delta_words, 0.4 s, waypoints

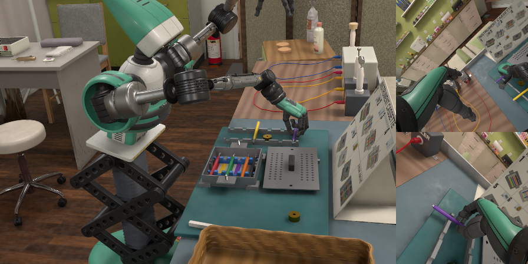R 280 728 1479, 0 100 -1, 97 0 -24, 7, tips 15 34 124, 24 57 126, 6 56 126, -10 41 66, -21 39 59. L 238 356 1681, 0 100 0, -93 0 38, 96, tips 15 12 123, 21 -106 124, 4 -106 125, -13 -107 122, -28 -104 102. Base. Camera 765, -3 43 90, 100 8 0

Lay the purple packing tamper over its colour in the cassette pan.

R left 1 up 10 close 7t500509498i499496498m500499498r500500495l501500497 L right 0 B500500500
